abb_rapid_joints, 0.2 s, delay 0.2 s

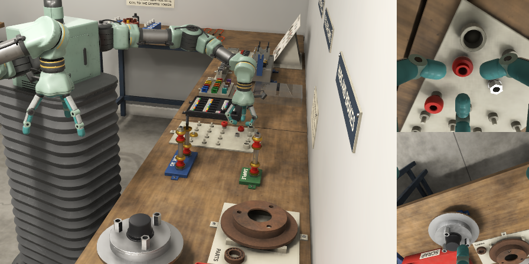R joints 110 70 -84 116 -126 138 120, 383 -368 284, 0 0 -100, 55 84 0, 142, tips 0 -82 147, 71 41 147, -71 41 147. L joints 88 52 -107 65 -108 85 -27, 559 463 32, 1 0 -100, 97 -24 1, 41, tips 0 28 132, 25 -14 132, -25 -14 132. Torso joints 404. Base. Camera 1246 -1190 776, -43 81 -40, 87 49 3
T_ROB_R: MoveAbsJ [109.8,69.6,-84.4,116.1,-125.7,138.3,119.9], vmax, fine, tool0;
T_ROB_R: g_MoveTo 142.1;
T_ROB_R: Set_thumb [0.0,-81.8,146.7];
T_ROB_R: Set_index [70.7,40.8,146.7];
T_ROB_R: Set_middle [-70.7,40.8,146.7];
T_ROB_L: MoveAbsJ [87.6,52.2,-106.9,64.6,-107.8,85.2,-27.0], vmax, fine, tool0;
T_ROB_L: g_MoveTo 40.7;
T_ROB_L: Set_thumb [0.0,28.4,132.4];
T_ROB_L: Set_index [24.6,-13.8,132.4];
T_ROB_L: Set_middle [-24.5,-14.3,132.5];
Set_torso [404.3];
Set_base [0.0,0.0,0.0];

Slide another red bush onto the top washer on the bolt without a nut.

T_ROB_L: MoveAbsJ [84.4,51.5,-106.2,63.2,-107.3,82.3,-26.3], vmax, fine, tool0;
T_ROB_L: g_MoveTo 32.8;
T_ROB_L: Set_thumb [0.0,25.2,132.4];
T_ROB_L: Set_index [21.5,-12.8,132.4];
T_ROB_L: Set_middle [-21.4,-12.2,132.4];
